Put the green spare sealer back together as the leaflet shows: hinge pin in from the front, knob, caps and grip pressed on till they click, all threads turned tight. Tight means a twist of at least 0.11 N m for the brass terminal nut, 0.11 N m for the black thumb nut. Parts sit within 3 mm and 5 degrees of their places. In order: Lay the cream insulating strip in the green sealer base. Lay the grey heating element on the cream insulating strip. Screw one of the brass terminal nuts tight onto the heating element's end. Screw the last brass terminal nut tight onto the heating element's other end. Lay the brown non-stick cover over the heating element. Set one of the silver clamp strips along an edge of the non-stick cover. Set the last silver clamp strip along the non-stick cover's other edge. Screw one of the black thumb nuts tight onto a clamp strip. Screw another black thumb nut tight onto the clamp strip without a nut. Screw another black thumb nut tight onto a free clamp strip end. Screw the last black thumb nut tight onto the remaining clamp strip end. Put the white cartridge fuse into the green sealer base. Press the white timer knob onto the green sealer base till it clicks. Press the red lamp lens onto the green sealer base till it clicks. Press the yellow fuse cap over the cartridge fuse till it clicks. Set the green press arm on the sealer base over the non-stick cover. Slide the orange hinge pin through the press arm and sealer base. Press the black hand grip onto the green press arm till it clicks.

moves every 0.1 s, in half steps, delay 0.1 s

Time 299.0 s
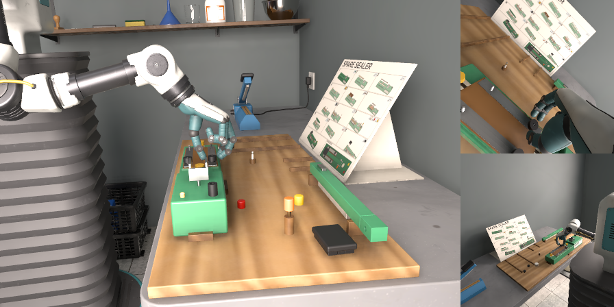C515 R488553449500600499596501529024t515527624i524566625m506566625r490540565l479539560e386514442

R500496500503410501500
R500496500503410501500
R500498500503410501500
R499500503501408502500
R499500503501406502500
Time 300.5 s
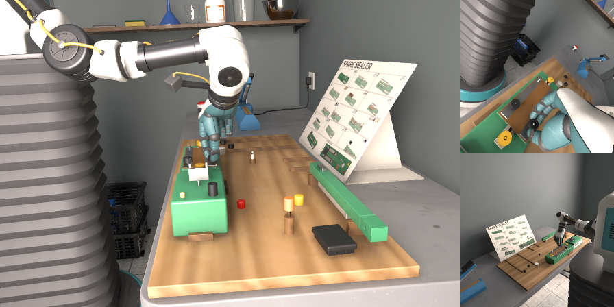C515 R488553449500600500472500596011t515533624i524560625m506559625r490540565l479539559e423497446

R497496502500528500500t502521492i498490496m500492496r500500497l501501497
R497496502500564500500t502522492r500500497
R497496502499588498500i498489497m499491497l500500497
R497496502499596498500t504522491i498489496m500491496r500500497l500500498
R498496504500596500500t505525490i497487496m500489495l500500498
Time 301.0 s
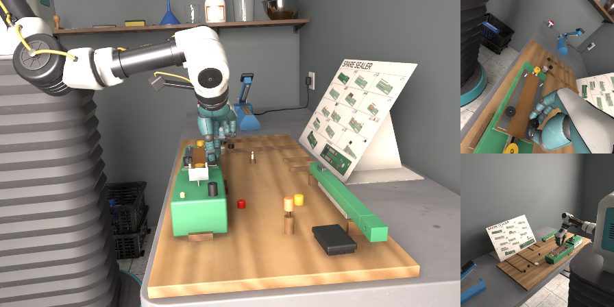C515 R488553449500600499517501599010t514535624i524560625m506559625r490540561l479539555e412501439

R498496504502594499500t506528488i497486495m500487494r500501497l500501498
R498496504502592499500t506530486i497485494m499486493l500501498
R498496504499588498500
R498496504499590498500t507530486i496486494r499501499l500501499
R501496504499592498500l500501499
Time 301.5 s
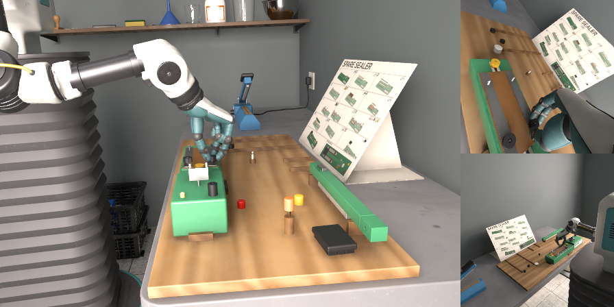C515 R488553449499600500578501563008t512535624i525558625m506559625r490541558l479540552e391507433

R501496504500598500500
R499496503498602501500t509530486r500501499l500501499
R501496502497608499500
R501496502496614501500
R501496502497620502500
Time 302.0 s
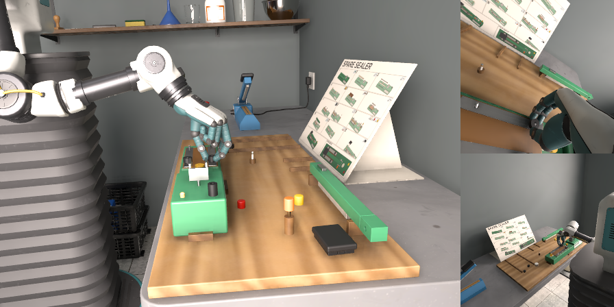C515 R488553450500600501596500473009t512535624i524559625m506559625r490542556l478542551e384517451

R501496502497622502500t510530486i497485494r500501499
R501496502497600502500
R500496500497570502500t513530486
R497496499500484500500
Rt516530486
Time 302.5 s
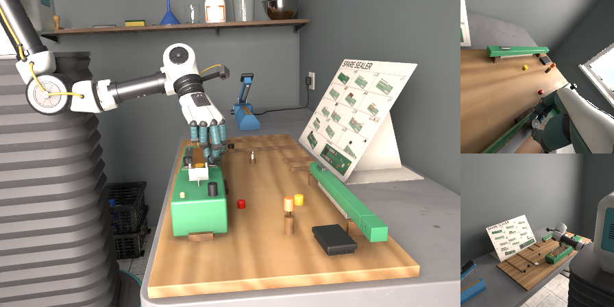C515 R488553450500600501548501413008t508535623i524557625m506560625r490543555l478542551e396518473

hold
hold
hold
Rt510522492i497489496m499490496
Rt503507498i499497499m500497499
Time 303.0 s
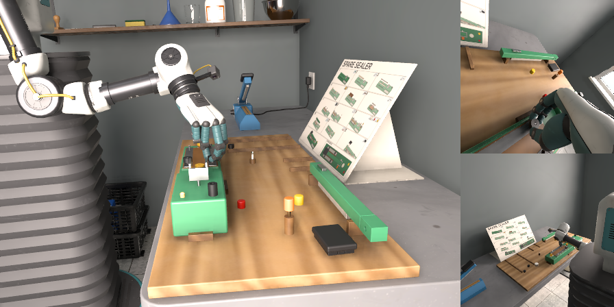C515 R488553450500600501563501423009t512535624i524558625m506560625r490543555l478542551e392519470

R498494501t500499500i500501500m500501500
R498494501t500497500i500503500m500503500
R498492501t501494500i500505500m500505500r500500501
Rt503492500i500508500m500508500r500499502l500499501
Rt503494500i500507500m500505500r500498506l501498505
R499496503t502497500i500503500m500502500r500499504l500498504
